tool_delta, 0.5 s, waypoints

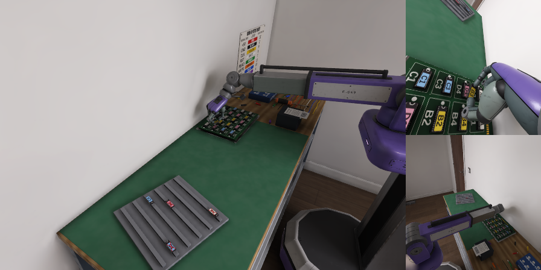R 74 609 1034, -2 100 6, -81 2 -59, 10, tips 17 26 105, 18 69 106, 7 32 70, -8 29 64, -17 31 57. Base. Camera 654, 1 55 83, 100 -2 0

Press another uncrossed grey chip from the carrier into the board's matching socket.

R417419513499502460490t501514495i502486493m500500500r500500499l501500500 B500500500
